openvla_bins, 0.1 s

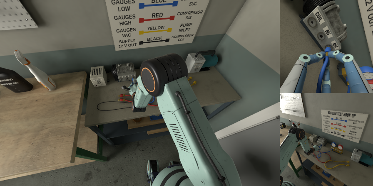R -43 -82 812, -14 -62 77, 84 -49 -24, 7, tips 0 -11 146, 11 7 146, -9 5 146. Base. Camera 667, 0 -58 -82

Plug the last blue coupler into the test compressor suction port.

128 126 129 128 128 128 0 128 128 128 128 128 128 128 128 128 128 128 128
